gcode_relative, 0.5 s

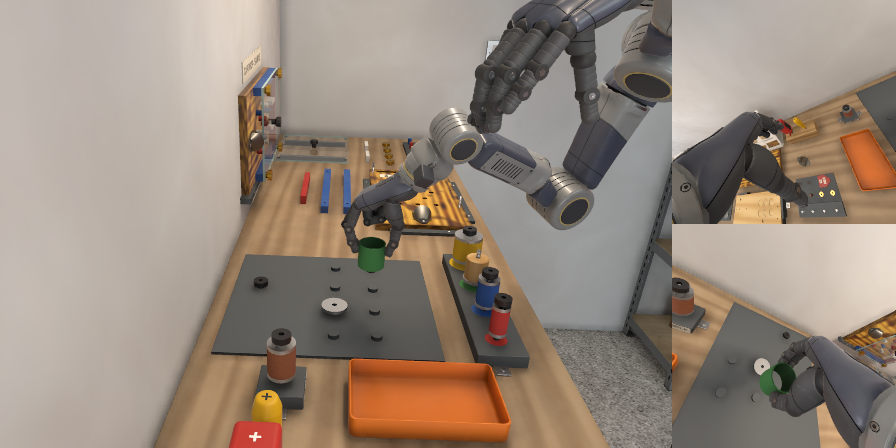R 533 -254 144, 1 0 -100, 85 -53 1, 41, tips 15 20 124, 24 75 125, 7 75 125, -10 41 57, -22 41 52. L 505 105 460, 0 0 -100, -100 0 0, 96, tips 15 12 123, 21 -106 124, 4 -106 125, -13 -107 122, -28 -104 102. Base. Camera 821 569 574, -24 -88 -41, -97 24 4

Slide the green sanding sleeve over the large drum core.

T1 G91 G1 X-116.8 Y-21.0 Z0.1 A0.4 B-0.2 C-14.6 S25.8
T1 M100 (little) -0.5 1.2 -1.0
